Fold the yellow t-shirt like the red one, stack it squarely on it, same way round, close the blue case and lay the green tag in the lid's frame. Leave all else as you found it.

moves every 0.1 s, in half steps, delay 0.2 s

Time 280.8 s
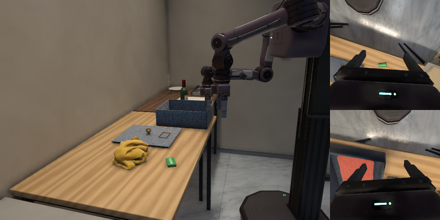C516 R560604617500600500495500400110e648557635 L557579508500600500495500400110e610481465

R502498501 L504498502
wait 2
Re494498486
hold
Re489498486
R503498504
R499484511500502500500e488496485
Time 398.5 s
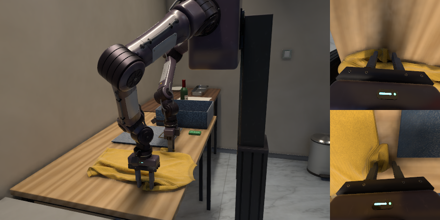C516 R502637541500600499523501597040e510519600 L475637462500600500405500531040e473516405

R502502501 L502500501
L502502501
hold
R502502501 L503500499
L503500499
hold
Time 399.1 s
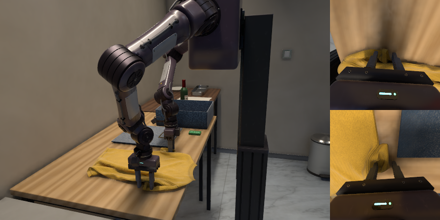C516 R502637541500600499523501597040e510519600 L475637462500600500405500531040e473516405

R502502501 L502500501
hold
hold
R502502501500500500491 L502500501500500500491
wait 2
L502498501
hold
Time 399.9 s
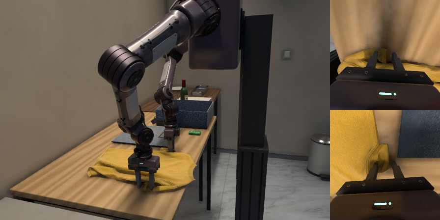C516 R502637541500600499523501597038e510520600 L475637462500600500405500531040e473516405

R504502502503500499491 L502498501500500500491
hold
R503502504500500500491 L502500501500500500491
R503504504
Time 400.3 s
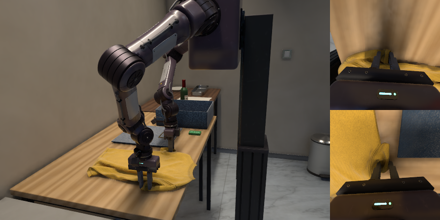C516 R502637541500600499523501597023e510520600 L476637462501600500405500531023e473516405

R503504504500500500494 L502502501500500500494
hold
R503504504503500499497 L502500501499500502497
L500502500
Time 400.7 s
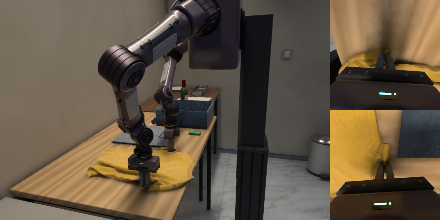C516 R502637541500600499523502597006e510520600 L476638462501600500405501531007e473516405

L502502501500500500497
R503504504500500500500
R503504504500500500497 L500502500
hold
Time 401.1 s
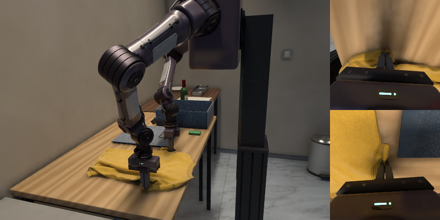C516 R502637541500600499523501597004e510520600 L476638462501600500405501531002e473516405

hold
hold
hold
hold
L500504500
hold
L500502500
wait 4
R503498504502498501500 L501496498499496502500
R504492506 L501490498499494502500
R504488506500496500500 L501486498500494500500
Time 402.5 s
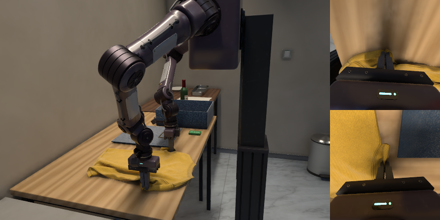C516 R502637541500600499522501598003e510520600 L475637462500600500404500530002e473516405

R504486504500496500500 L502482496500494500500
R504484506500496500500 L503482495500492500500
R504484506500496500500 L503482495500492500500
R504484506500496500500 L503482495500492500500
